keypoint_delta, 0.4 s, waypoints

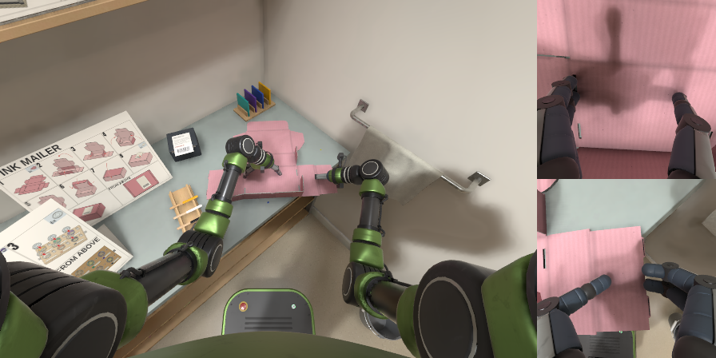R 253 789 502, -8 87 49, 100 7 5, 38, tips 0 -28 129, 12 27 130, -12 29 131. L -27 783 518, -2 98 19, 100 2 3, 126, tips 0 75 146, 12 -74 147, -12 -74 146. Base. Head 0 58. Camera 800, 0 85 53, 100 0 0

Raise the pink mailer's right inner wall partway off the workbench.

R489472500515502501485500500t500500500i500500500m500485495 L504514497489508496489493499t500497502m500501500 B500500500
